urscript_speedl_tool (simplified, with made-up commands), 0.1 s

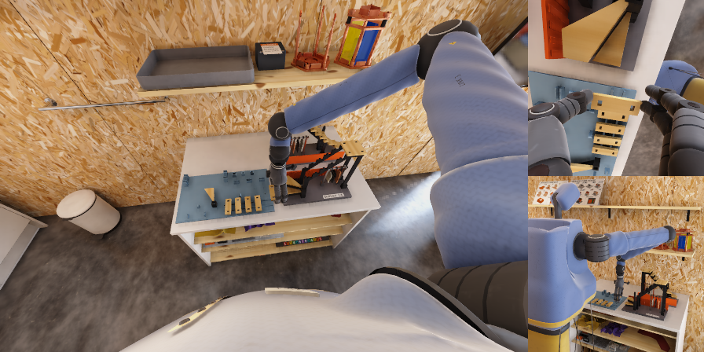R 55 741 494, 0 100 -1, 26 -1 -96, 82, tips 0 -49 176, 15 59 178, -15 53 179. Head -9 52. Camera 840, 0 79 62, 100 0 0

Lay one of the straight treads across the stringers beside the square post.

speedl(in_tool([0.151, -0.030, -0.173, 0.00, 0.00, 0.00]), a=5)
rq_move(143)
set_thumb([0.000, 0.000, 0.000])
set_index([0.000, 0.000, 0.000])
set_middle([0.000, 0.000, 0.000])
set_head([0.00, 0.00])
